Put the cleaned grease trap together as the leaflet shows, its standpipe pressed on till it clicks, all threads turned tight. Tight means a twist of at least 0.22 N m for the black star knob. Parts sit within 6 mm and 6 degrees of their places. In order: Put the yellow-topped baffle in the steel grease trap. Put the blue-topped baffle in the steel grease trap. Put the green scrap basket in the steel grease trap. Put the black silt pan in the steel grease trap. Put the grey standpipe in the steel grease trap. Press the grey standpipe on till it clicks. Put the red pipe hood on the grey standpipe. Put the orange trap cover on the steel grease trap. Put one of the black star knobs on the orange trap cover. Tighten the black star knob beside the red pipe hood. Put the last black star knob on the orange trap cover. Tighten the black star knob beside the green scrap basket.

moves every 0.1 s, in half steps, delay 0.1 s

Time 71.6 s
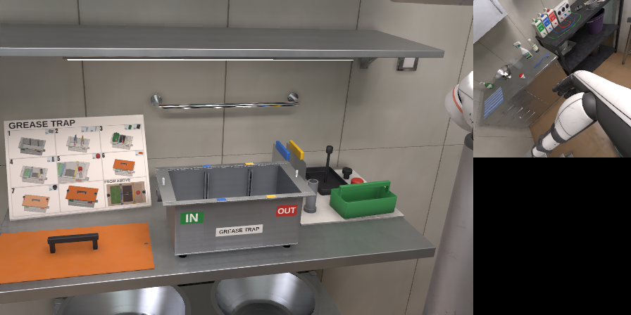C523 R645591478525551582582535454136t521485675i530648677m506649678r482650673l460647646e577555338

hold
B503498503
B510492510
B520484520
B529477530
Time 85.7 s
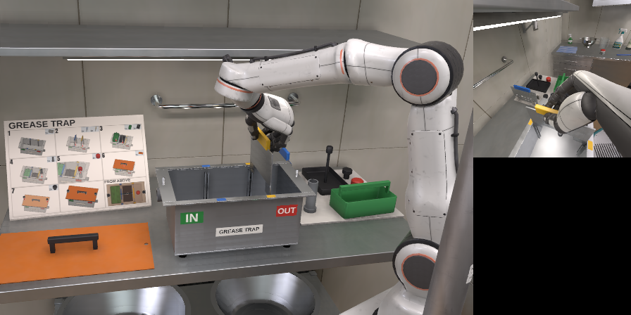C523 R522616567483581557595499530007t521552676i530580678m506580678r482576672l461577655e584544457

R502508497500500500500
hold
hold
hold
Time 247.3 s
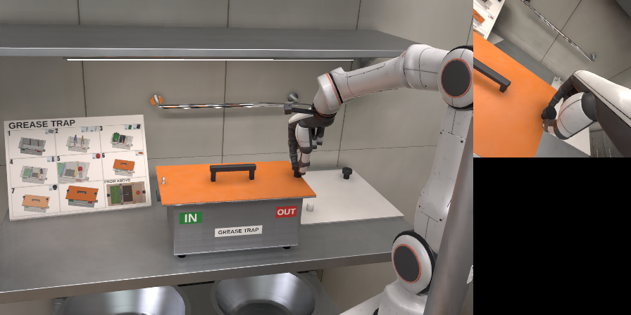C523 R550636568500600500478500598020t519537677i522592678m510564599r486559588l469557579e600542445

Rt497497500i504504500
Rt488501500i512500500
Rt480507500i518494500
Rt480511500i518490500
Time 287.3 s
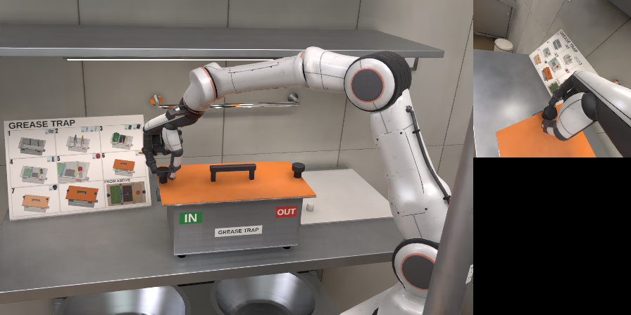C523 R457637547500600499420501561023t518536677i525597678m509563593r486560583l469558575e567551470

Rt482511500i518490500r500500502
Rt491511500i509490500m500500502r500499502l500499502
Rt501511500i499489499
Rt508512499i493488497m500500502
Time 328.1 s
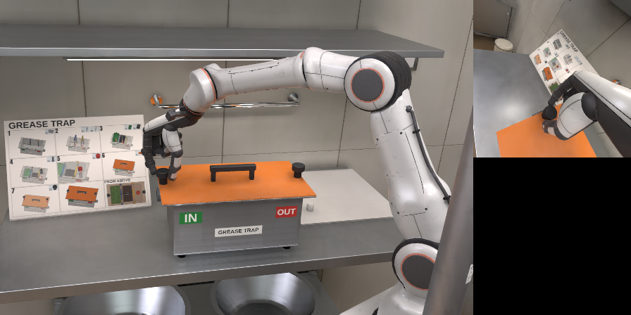C523 R457637547500600499420501561021t511537677i532595678m509563598r486559588l469557579e567551470

Rt486511499i512490499
Rt497511499i503490499
Rt506512499i495489498
Rt509511499i493489497
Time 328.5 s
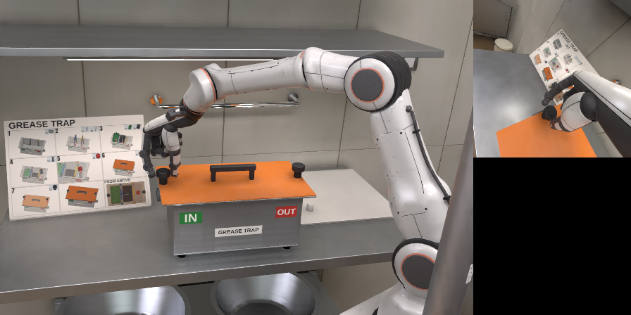C523 R457637547500600499420501561005t499548676i543584678m509563598r486559588l469557579e567551470

Rt511507500i495493498
Rt511506500i495494498
Rt512505500i494495498
Rt513506498i492496497
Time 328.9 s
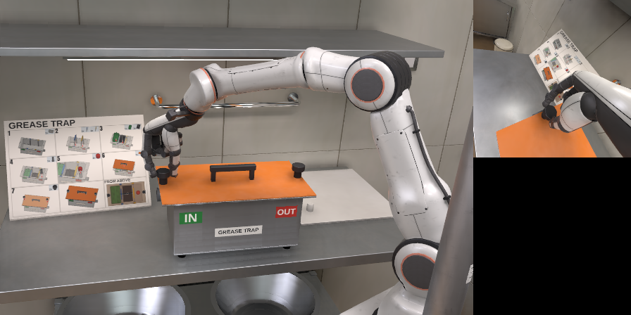C523 R457637547500600499420501561005t502547677i540584678m509563598r486559588l469557579e567551470

Rt515506498i491495497
Rt515507497i490494497
Rt515509497i491493497
Rt514510497i493491497
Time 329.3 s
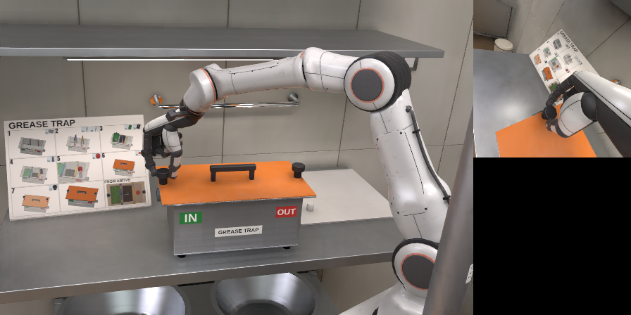C523 R457637547500600499420501561015t512541677i530590678m509563598r486559588l469557579e567551470

Rt512512497i495490497
Rt505499500i496502500
Rt503496500i499505500
Rt500496500
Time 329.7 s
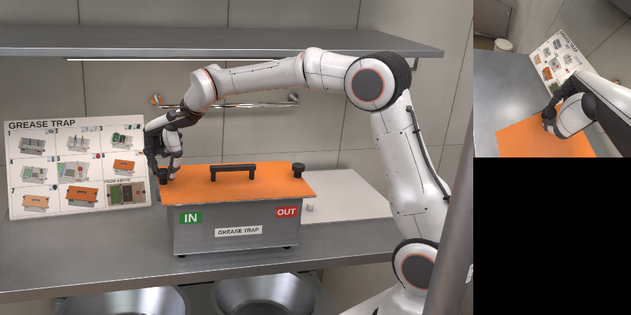C523 R457637547500600499420500561019t521538677i522594678m509563598r486559588l469557579e567551470

Rt493498500i507502500
Rt485503500i515497500
Rt480509500i519492500
Rt483511500i516490500
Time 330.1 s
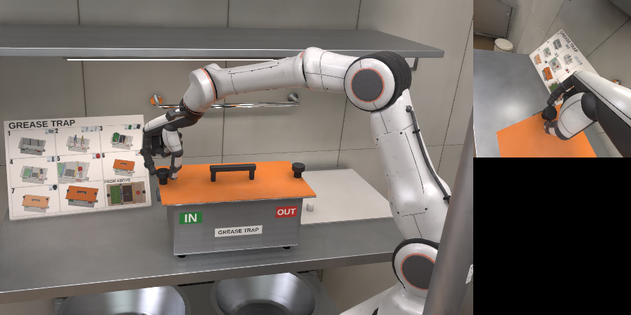C523 R457637547500600499420501561018t507539677i537593678m509563598r486559588l469557579e567551470

Rt493511499i507490499
Rt503511499i498489498
Rt509512499i493488498
R503498499t511508500i494492498
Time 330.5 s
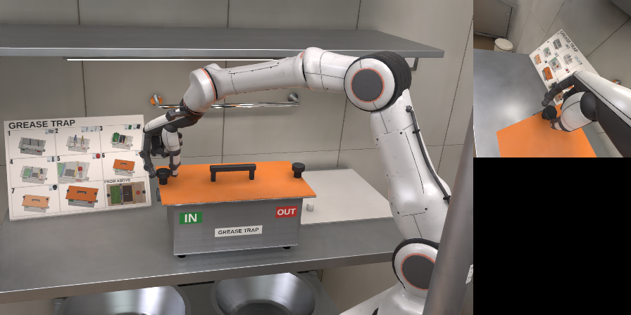C523 R457637547500600499420501561003t500548676i542582677m509563598r486559588l469557579e567551470

Rt511506500i495494498
Rt512506499i494495497
Rt513506499i493495498
Rt513506498i491495497
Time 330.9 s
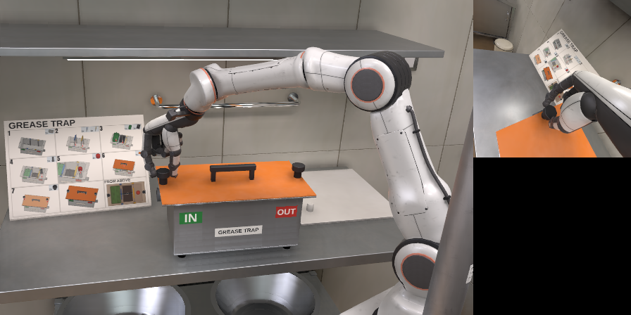C523 R457637547500600499420501561008t504545677i538585678m509563598r486559588l469557579e567551471

Rt515507498i491495497
Rt515508497i490494497
Rt515510497i492492497
Rt512511497i493491497
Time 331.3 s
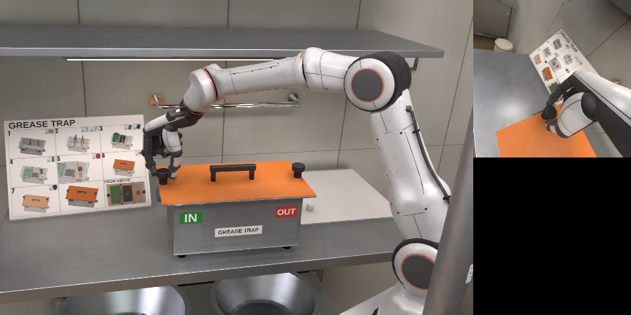C523 R457637547500600499420501560016t515540677i526591678m509563598r486559588l469557579e567551470

Rt506500500i495501500
Rt504497499i498504500
Rt502496499i500505500
Rt496497500i504503500
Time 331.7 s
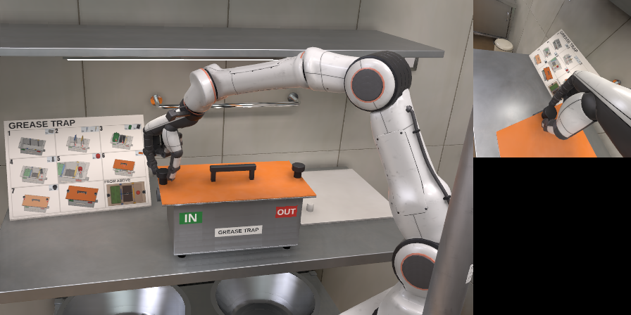C523 R457637547500600499420501561021t522537676i522596678m509563598r486559588l469557579e567551470

Rt488500500i512499500
Rt481506500i518494500
Rt481511500i518490500
Rt488511500i510490500
